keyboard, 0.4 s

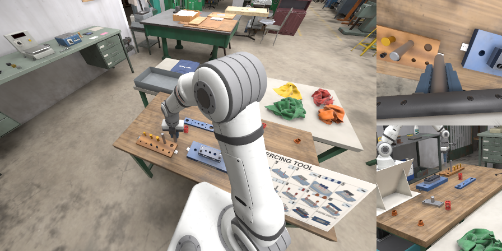R -79 613 407, 0 100 0, 100 0 -6, 22. Base. Camera 766, 0 79 62, 100 0 0

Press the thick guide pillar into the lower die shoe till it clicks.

> d83 r15 s27 e16 x21
